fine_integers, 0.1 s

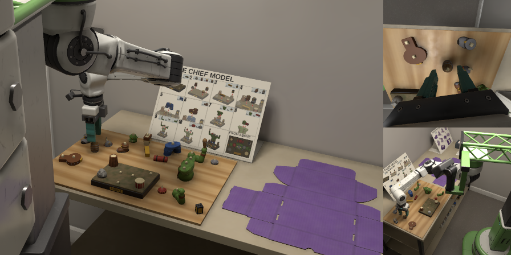R 804 40 915, 0 -1 -100, 99 -14 0, 48. Base. Camera -626 -253 1651, 90 -3 -43, 0 -100 7
80381,3984,91499,23694,20566,-72,4769,0,0,0

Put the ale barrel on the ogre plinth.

80421,3870,90546,23758,20535,-20,4369,10,-17,-1
